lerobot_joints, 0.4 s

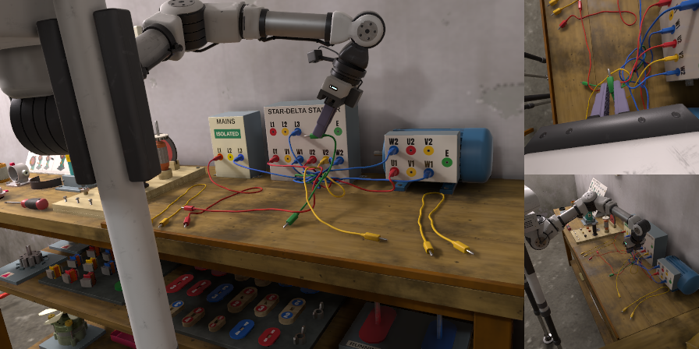R joints 5 112 102 88 74 108 14, 638 -310 178, 10 48 -87, 98 -20 0, 10. Torso joints 572. Base. Camera -287 -426 343, 93 26 -26, 24 -97 -11
{"j1.pos": 4.7, "j2.pos": 112.5, "j3.pos": 101.9, "j4.pos": 88.0, "j5.pos": 73.7, "j6.pos": 108.4, "j7.pos": 14.1, "grip.pos": 9, "t1.pos": 571.6, "forward.pos": 0.0, "left.pos": 0.0, "turn_left.pos": 0.0}

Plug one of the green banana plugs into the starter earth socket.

{"j1.pos": -0.3, "j2.pos": 113.1, "j3.pos": 98.4, "j4.pos": 94.2, "j5.pos": 87.4, "j6.pos": 102.4, "j7.pos": 43.9, "grip.pos": 0, "t1.pos": 572.5, "forward.pos": 0.2, "left.pos": -0.1, "turn_left.pos": 0.0}
